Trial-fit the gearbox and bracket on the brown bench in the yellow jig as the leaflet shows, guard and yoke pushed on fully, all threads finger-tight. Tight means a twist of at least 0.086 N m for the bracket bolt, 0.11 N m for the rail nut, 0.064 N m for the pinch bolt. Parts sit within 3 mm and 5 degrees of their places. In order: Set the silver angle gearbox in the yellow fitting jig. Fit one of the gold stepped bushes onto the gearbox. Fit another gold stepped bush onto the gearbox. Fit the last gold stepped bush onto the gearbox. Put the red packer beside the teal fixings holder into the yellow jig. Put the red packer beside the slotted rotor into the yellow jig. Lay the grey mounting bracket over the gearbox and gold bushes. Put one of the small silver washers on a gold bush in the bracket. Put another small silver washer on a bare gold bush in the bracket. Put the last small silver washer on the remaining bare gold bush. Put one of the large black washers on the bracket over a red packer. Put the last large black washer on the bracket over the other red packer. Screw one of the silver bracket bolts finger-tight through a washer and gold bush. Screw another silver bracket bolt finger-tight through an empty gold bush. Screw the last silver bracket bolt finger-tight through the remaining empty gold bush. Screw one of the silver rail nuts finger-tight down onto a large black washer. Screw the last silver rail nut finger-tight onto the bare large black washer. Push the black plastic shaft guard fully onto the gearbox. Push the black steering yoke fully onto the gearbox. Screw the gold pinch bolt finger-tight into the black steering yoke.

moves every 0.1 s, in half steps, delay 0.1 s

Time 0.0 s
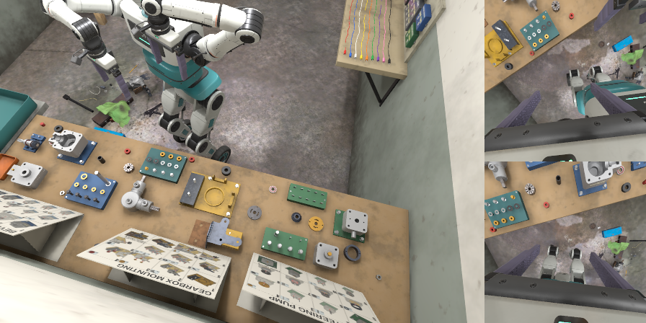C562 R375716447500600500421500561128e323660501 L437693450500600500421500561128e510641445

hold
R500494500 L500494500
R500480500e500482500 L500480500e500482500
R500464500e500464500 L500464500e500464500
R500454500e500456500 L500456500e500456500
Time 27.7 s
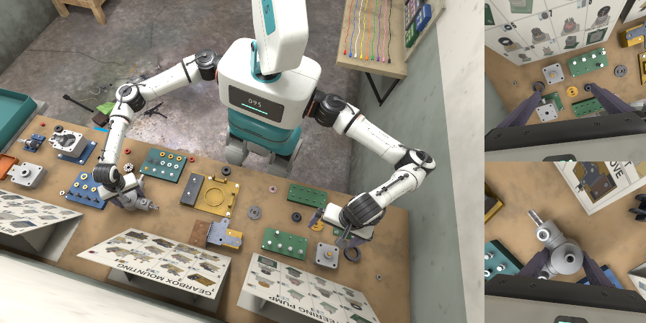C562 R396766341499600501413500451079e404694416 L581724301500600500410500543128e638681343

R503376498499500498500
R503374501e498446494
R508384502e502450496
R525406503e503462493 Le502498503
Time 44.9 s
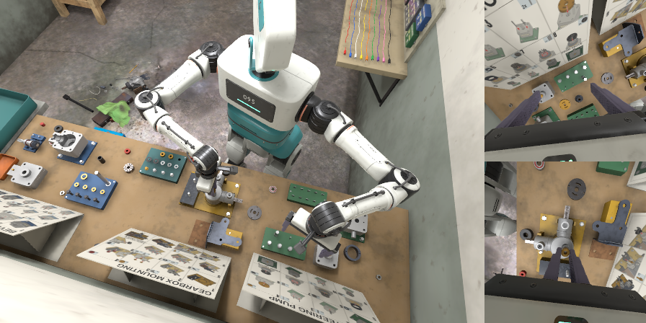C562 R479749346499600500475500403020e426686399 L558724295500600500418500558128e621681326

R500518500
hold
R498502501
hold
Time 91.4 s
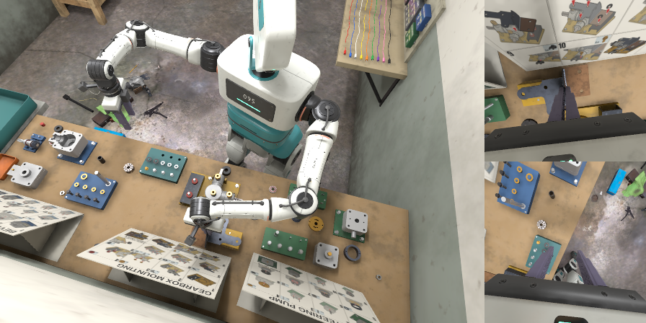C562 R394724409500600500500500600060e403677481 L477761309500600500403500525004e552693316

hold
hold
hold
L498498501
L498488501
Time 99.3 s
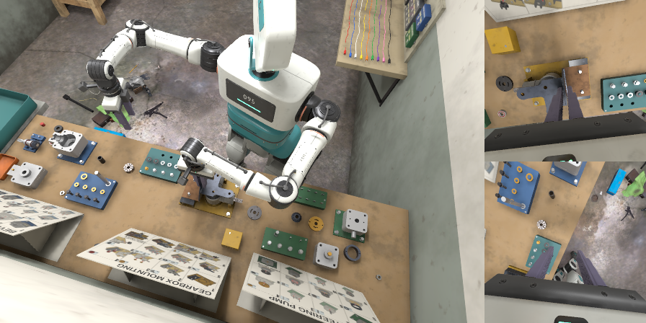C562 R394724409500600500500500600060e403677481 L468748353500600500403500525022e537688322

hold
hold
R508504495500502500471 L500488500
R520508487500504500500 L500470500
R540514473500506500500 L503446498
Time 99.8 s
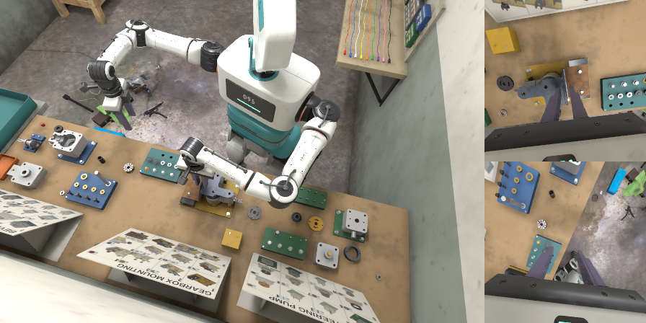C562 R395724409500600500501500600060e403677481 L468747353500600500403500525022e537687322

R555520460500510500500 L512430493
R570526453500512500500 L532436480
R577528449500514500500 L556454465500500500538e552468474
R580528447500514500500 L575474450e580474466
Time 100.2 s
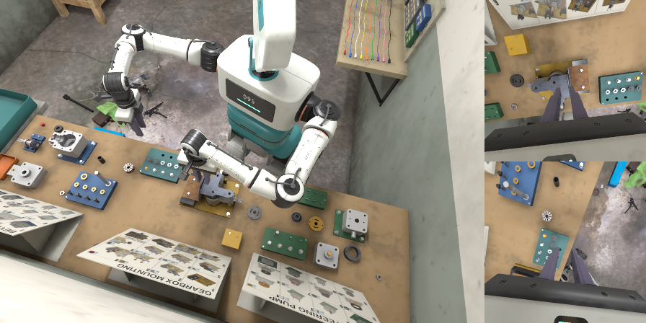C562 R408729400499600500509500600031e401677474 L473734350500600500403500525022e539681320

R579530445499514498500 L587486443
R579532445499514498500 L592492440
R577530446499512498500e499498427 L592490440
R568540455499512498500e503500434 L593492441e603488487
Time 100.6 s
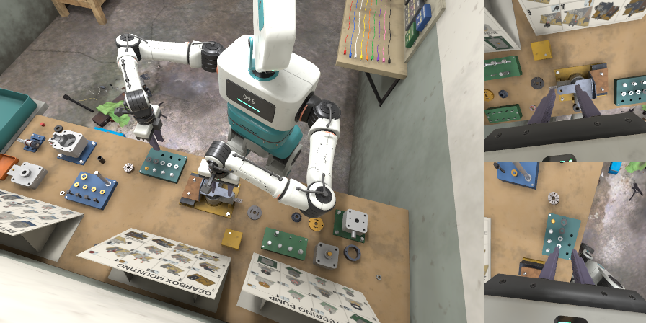C562 R425736388500600501519500598031e399677460 L492730337499600500403499525060e559679313

R556550462500510500500 L593492441e607476496
R536556478498506501500 L590492441
R517556489 L590492441
R505556497 L590490441
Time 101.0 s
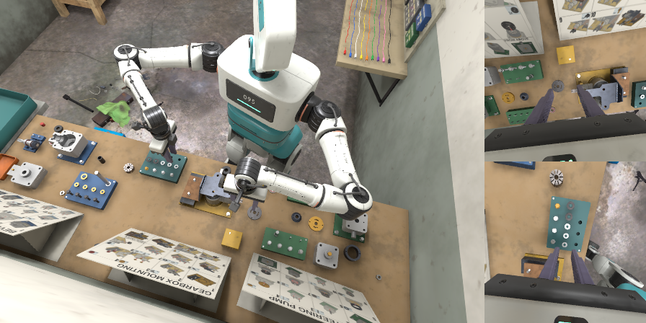C562 R436747381499600501525500597031e400678447 L512728324499600500403499525060e583676312

R502554499499500498500 L592490440
R499542498 L592492440
R498530501 L590492441
R498518501 L592492440
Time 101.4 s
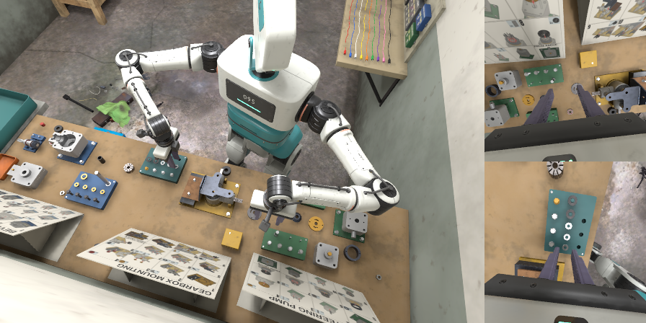C562 R436757381500600500525500597031e400684446 L532726311499600500403499525060e603678317

R498508501 L590492441e567498535
R500504500 L585492444
L575492450
L556494465
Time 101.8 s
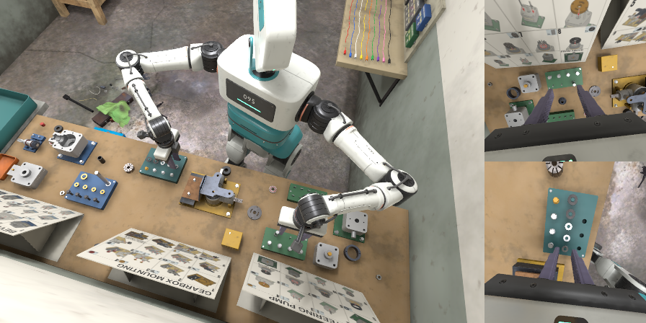C562 R436759381500600500525500597031e400685447 L551724299499600500403499525060e618679324

L534496479
L515498490
hold
hold
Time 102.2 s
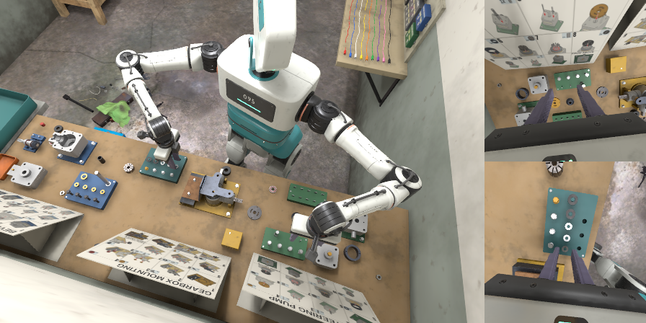C562 R436759381500600500525500597031e400685447 L558724295500600500403500525060e622679327

hold
R500506500
R499514498
R499524498
R499528498
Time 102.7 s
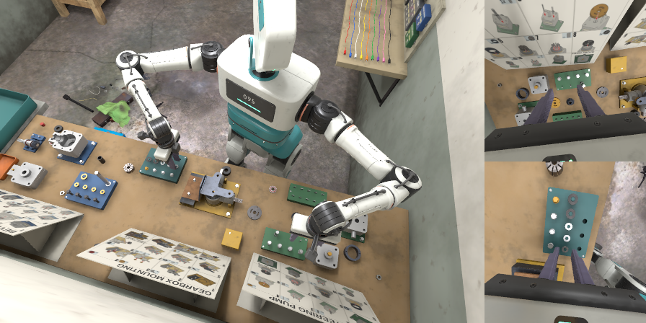C562 R436761381500600500525500597031e400685446 L558724295500600500403500525060e622679327

R500526500
R500518500
R500508500
hold
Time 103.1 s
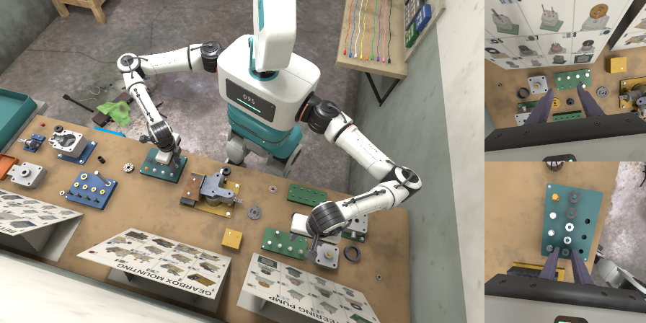C562 R436766381500600500525500597031e400688446 L558724295500600500403500525060e622679327

hold
R500500500500500500485
hold
hold
hold
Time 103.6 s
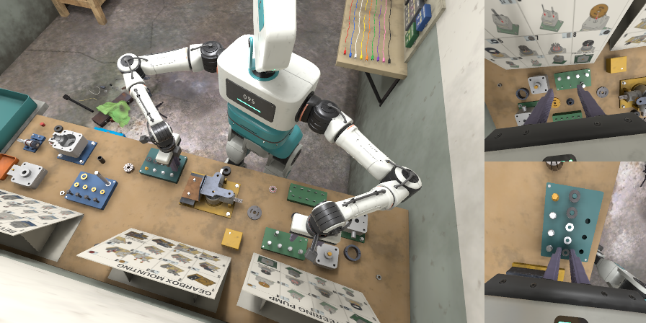C562 R436766381500600500525500597017e400688446 L558724295500600500403500525060e622679327

hold
hold
R500486500
R500470500e498480504
R500444500e498470504
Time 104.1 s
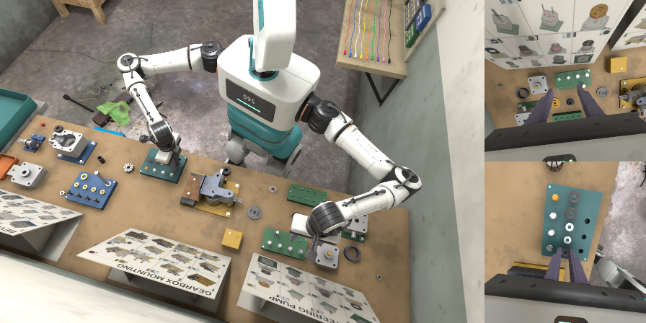C562 R436764381500600500525500597018e400688446 L558724295500600500403500525060e622679327

R502420499e499464503 Le500500500
R507408496e501464494
R516410488502498499500e504464481
R536434470502494499500e510468456
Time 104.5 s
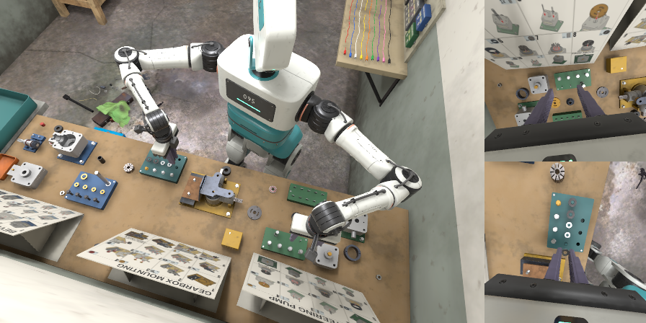C562 R437747380500600500525500597018e400680446 L558724295500600500403500525060e622679327

R557462455500492500500
R574484441500488500500 L499500498
R583494433500486500500
R588500433500486500500
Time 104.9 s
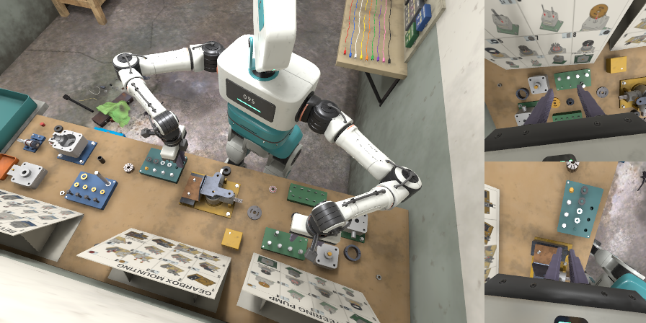C562 R450739369500600500518500598018e404675432 L558724295500600500403500525060e622679327

R588500433500486500500e553492408
R585498432499486498500e560492412
R583498433497488499500e561492424
R572500442497490499500e558500435
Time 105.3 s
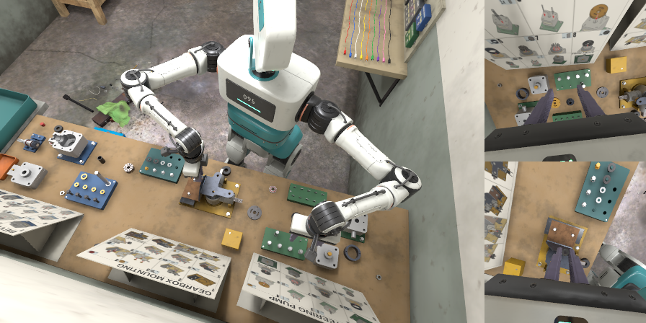C562 R469739355500600501507499600018e416674411 L558724294500600500403500525060e622679327

R555504456497490499500e547500454
R533512474e530506472
R514518489
R502516496500500500500
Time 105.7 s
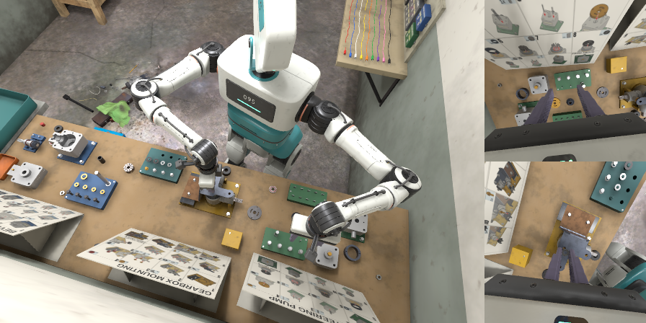C562 R479740346500600500502500600018e426674400 L558724294500600500403500525060e622679327

R499510498
R500504500
R501502502499500498500
hold
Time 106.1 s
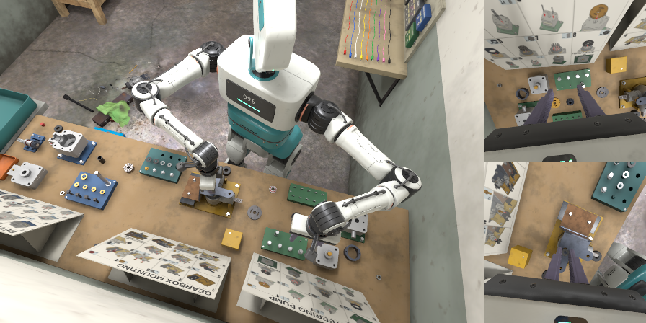C562 R480742346500600500502500600018e427675399 L558724294500600500403500525060e622679327

hold
hold
R500508500
R502516499
R502524499
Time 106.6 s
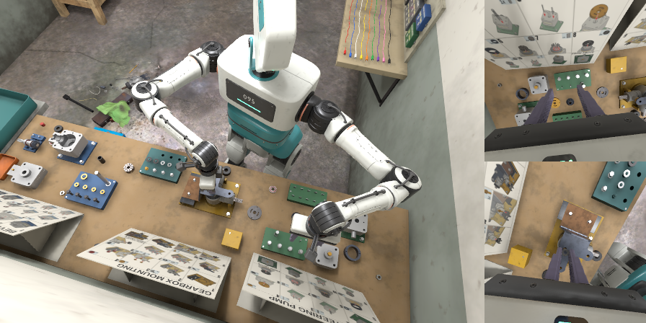C562 R480743346500600500502500600018e426676400 L558724295500600500403500525060e622679327

R502530499
R503526501
R503516501
R500506500
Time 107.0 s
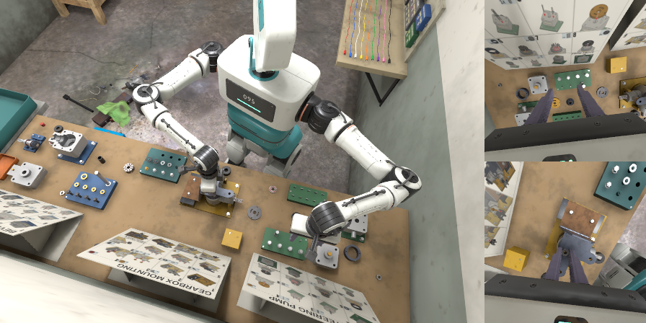C562 R480749346500600500502500600018e427679399 L558724294500600500403500525060e622679327

hold
hold
R500500500500500500510
hold
hold
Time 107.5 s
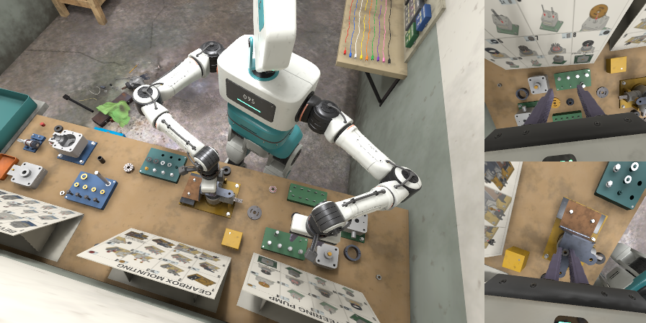C562 R480750346500600500502500600018e426679399 L558724295500600500403500525060e622679327

hold
hold
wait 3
R500486500
R498472501
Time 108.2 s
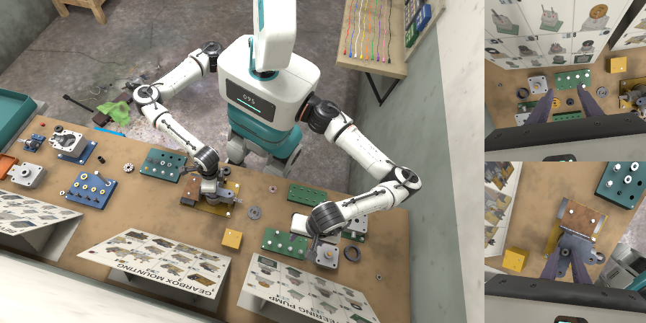C562 R480750346500600500502500600028e426679399 L558724295500600500403500525060e622679327

R490458506
R479452516500502500503
R455466531500506500500
R433486547500510500500e446486558
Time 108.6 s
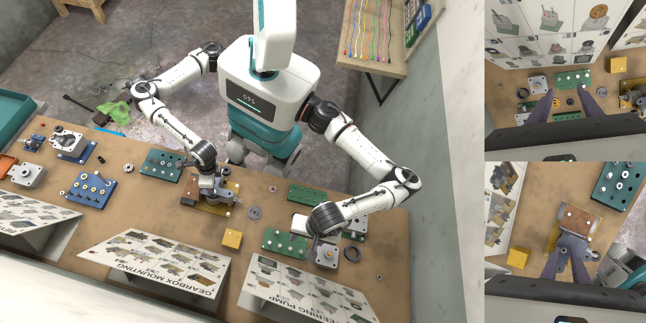C562 R478741348500600500502500600028e425675401 L558724294500600500403500525060e622679327

R416498558501512502500
R411500561501512502500
R410500564502512499500
R409500565502512499500
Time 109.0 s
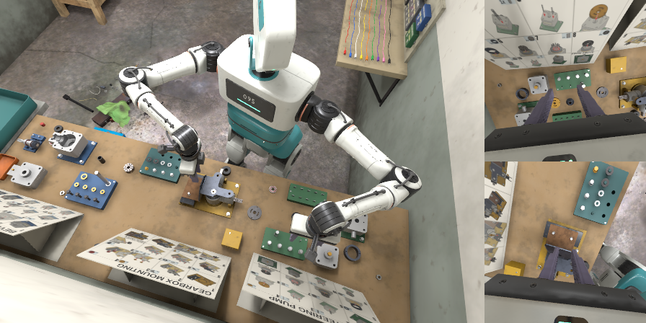C562 R461740359500600499511501599031e412674416 L558724295500600500403500525060e622679327

R409500565501512502500
R409500562501512502500
R414506559503510501500e476504589
R423516554503510501500e484506579
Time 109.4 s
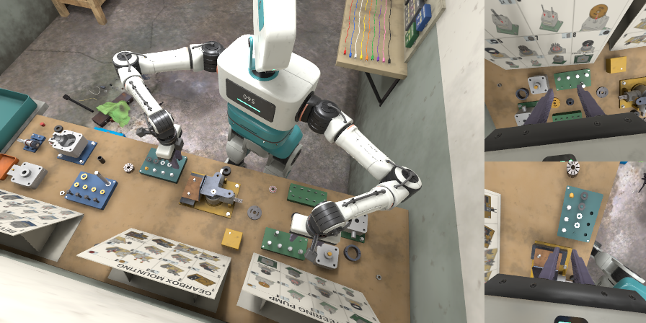C562 R441739373500600499520501598031e402676438 L558724295500600500403500525060e622679327

R445534540e490516559
R467554523501504502500e494524535
R485562510e497524514
R497562502e499522503
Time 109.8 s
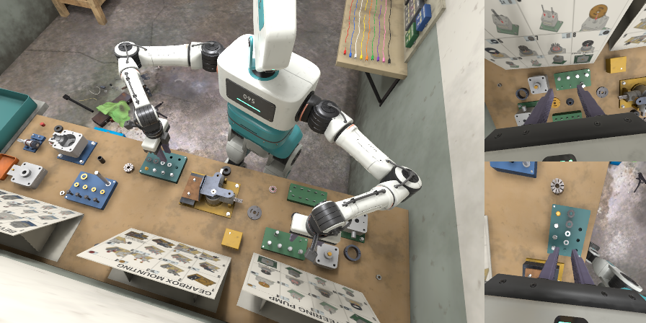C562 R429747382500600500525500597031e399680451 L558724295500600500403500525060e622679327

R500550500500500500500e499516498
R499534498
R500520500
R500512500
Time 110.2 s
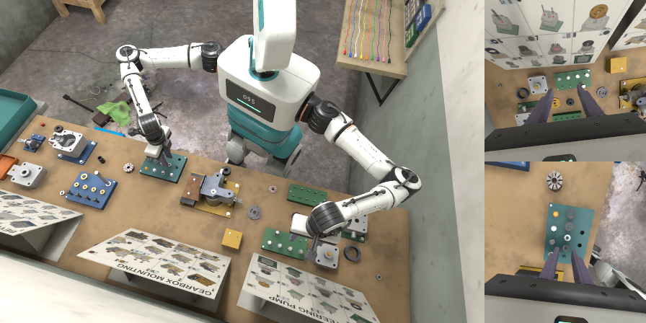C562 R428757383500600500525500597031e399683452 L558724294500600500403500525060e622679327

hold
R502500499
hold
R500500500
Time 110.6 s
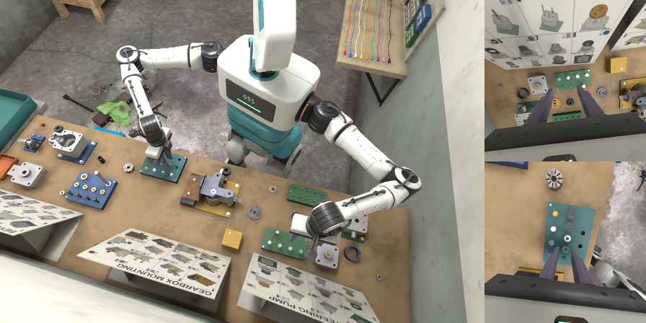C562 R428759383500600500525500597031e399684451 L558724294500600500403500525060e622679327

hold
hold
R500508500
R501516502
R501524502
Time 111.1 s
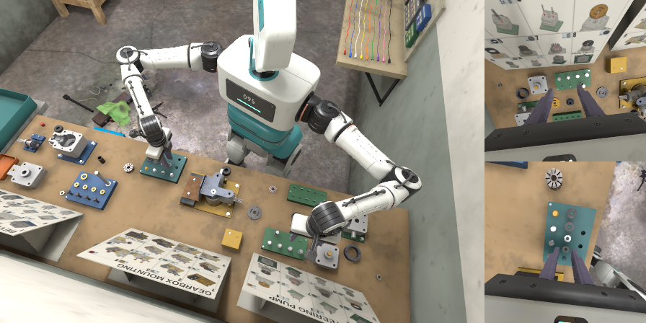C562 R428760383500600500525500597031e399684451 L558724295500600500403500525060e622679327

R501528502
R500524500
R500518500
hold
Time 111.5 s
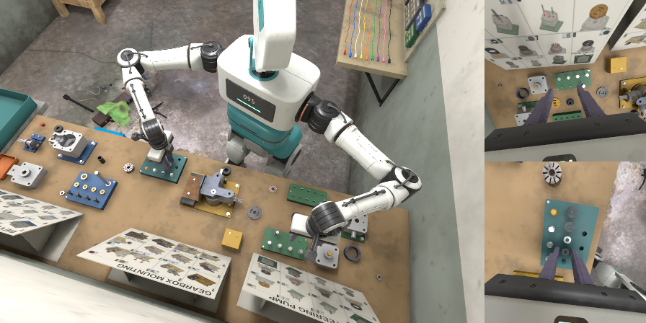C562 R428765383500600500525500597031e399686451 L558724295500600500403500525060e622679327

hold
hold
R500500500500502500485
hold
hold
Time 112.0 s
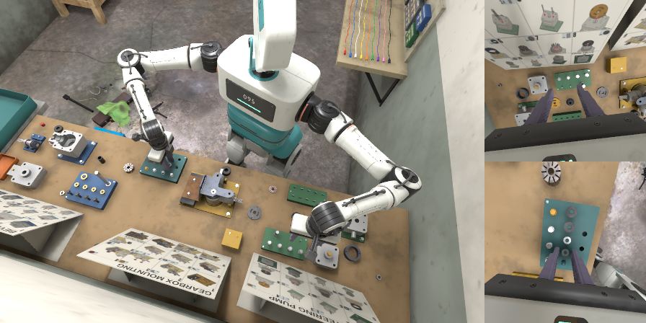C562 R428766383500600500526500597031e399687451 L558724295500600500403500525060e622679327

hold
hold
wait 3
R500488500
R500470500
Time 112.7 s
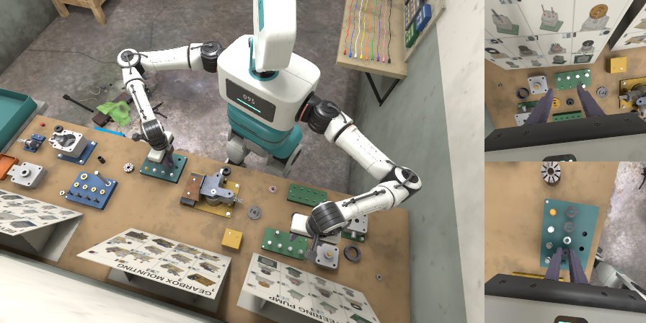C562 R428766383500600500526500597018e399687451 L558724295500600500403500525060e622679327

R500444500
R502422499
R505410497500498500500
R516410492e503458486
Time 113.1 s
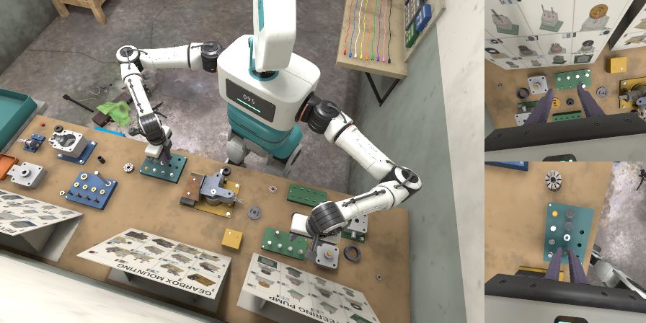C562 R428755383500600500526500597018e399683452 L558724295500600500403500525060e622679327

R538434478500494500500
R561460466502490499500
R580482454502488499500
R590496448500488500500
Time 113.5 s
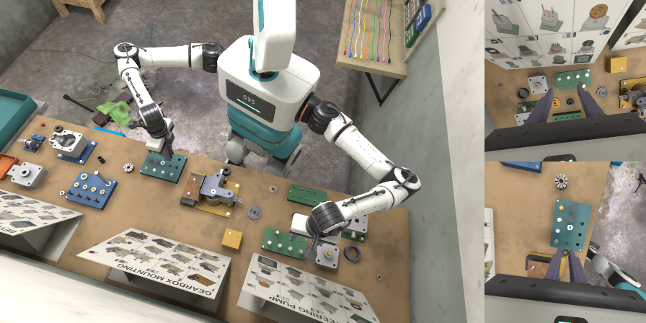C562 R436740379500600500521500598018e401676445 L558724295500600500403500525060e622680327

R595500447500486500500
R595500447499486498500
R595500447499486498500e544492413
R595500447499486498500e553488415
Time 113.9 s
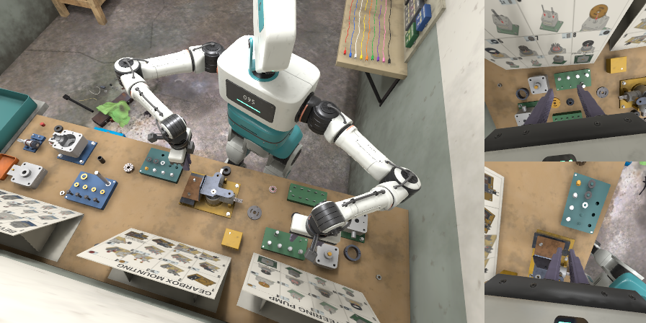C562 R456739367500600500511500599018e408675424 L558724294500600500403500525060e622680327

R593498446500486500500
R593500446500486500500
R593500446497486499500
R591500450497486499500
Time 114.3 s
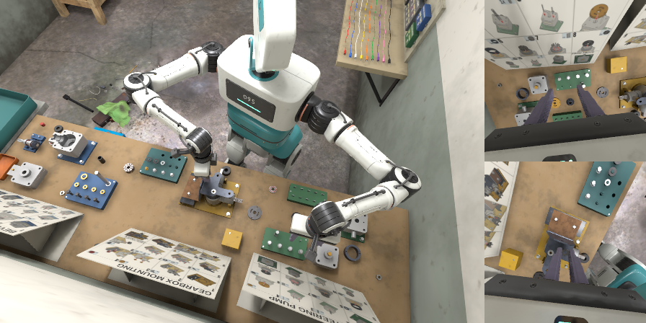C562 R477739355499600501501499600018e421673405 L558724294500600500403500525060e622679327

R578500458499488498500
R561502466499490498500
R536512478
R515518490497498499500
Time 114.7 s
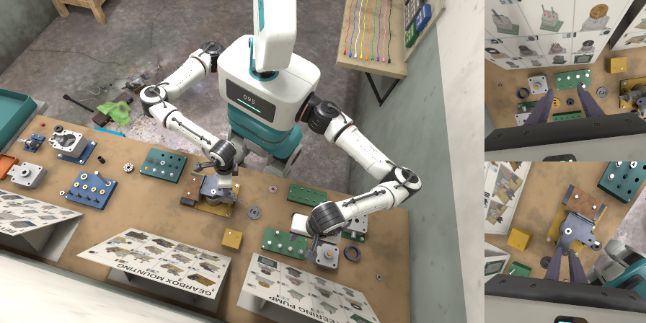C562 R494739346500600501492499600018e436674393 L558724294500600500403500525060e622679327

R503516498
R500510500
hold
hold
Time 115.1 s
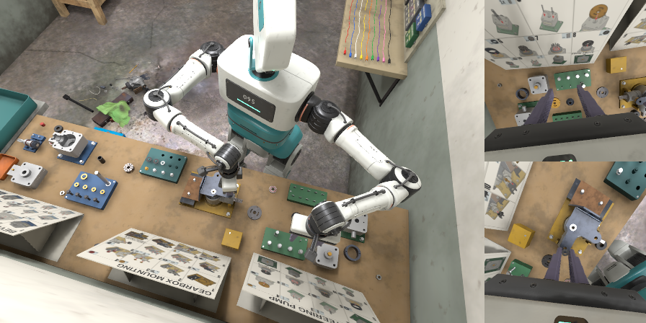C562 R496743345500600500491500600018e437676392 L558724295500600500403500525060e622679327

hold
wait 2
R500508500
R500516500
R500524500
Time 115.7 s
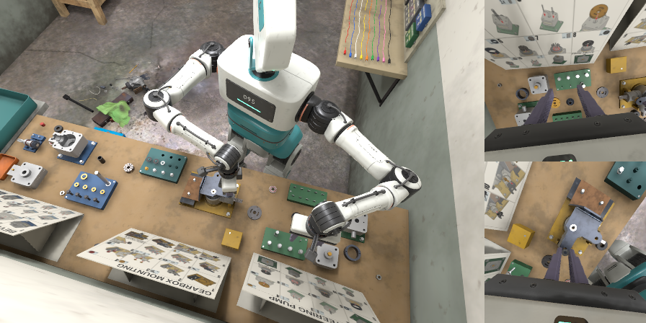C562 R496744345500600500491500600018e437676392 L558724295500600500403500525060e622679327

R500528500e500506500
R500524500
R500514500
R500508500
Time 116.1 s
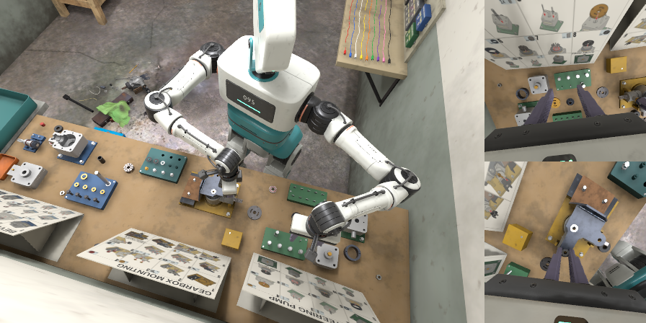C562 R496749345500600500491500600018e437678392 L558724294500600500403500525060e622680327

hold
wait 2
R500498500500500500510
hold
hold
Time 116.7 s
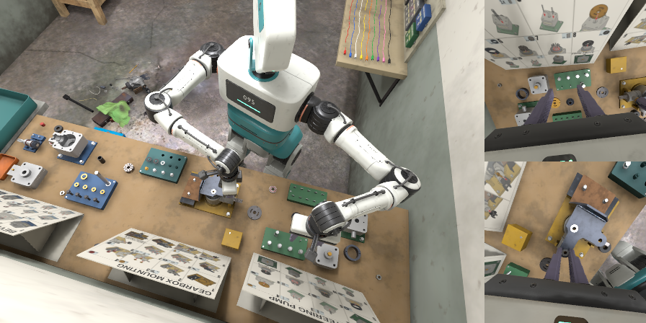C562 R496750345500600500491500600018e437679391 L558724295500600500403500525060e622680327

hold
hold
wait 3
R500488500
R498474501
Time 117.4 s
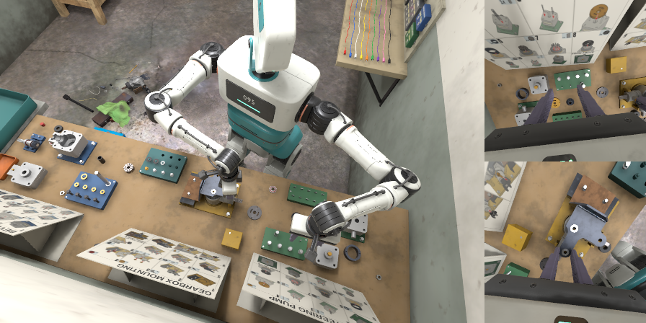C562 R496749345500600500491500600028e437678391 L558724295500600500403500525060e622680327

R490458504
R479452511500502500503
R454466524500506500500
R429486538500510500500
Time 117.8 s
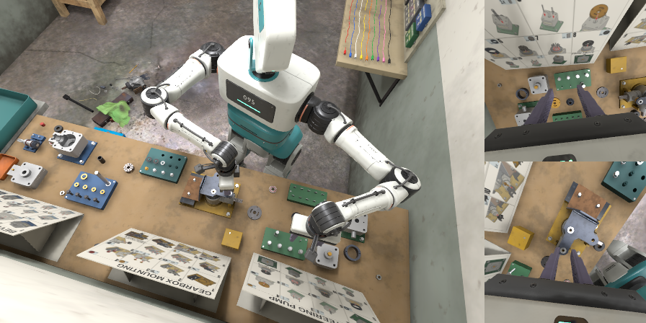C562 R493740346500600500492500600028e435675393 L558724294500600500403500525060e622680327

R415498545502512499500
R406500550502512499500e428500567
R403500552501512502500e431498574
R403500552501514502500e437498580
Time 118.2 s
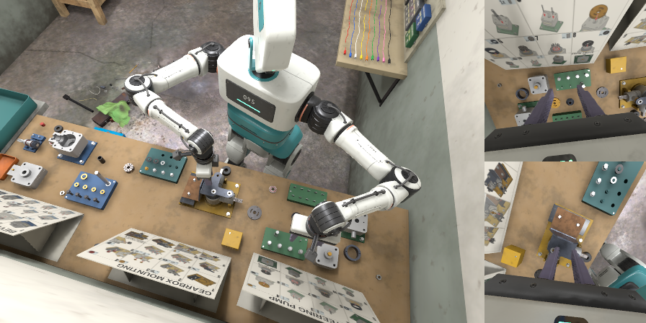C562 R473739356500600499501501600031e420674406 L558724294500600500403500525060e622680327

R403502552503514501500e444504583
R404500551503512501500e450504586
R404500551501512502500e457506589
R403500552500512500500e465504591
